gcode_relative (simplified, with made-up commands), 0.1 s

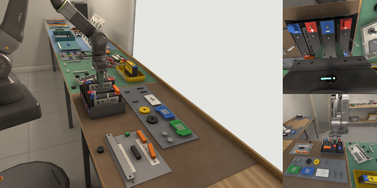R 460 -177 971, 0 0 -100, 25 97 0, 34. Base. Camera -27 -1010 1433, 60 64 -48, 75 -66 8

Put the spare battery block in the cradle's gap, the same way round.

G91 G1 X-0.4 Y0.7 Z-5.5 A0.0 B0.0 C0.0 S0.3
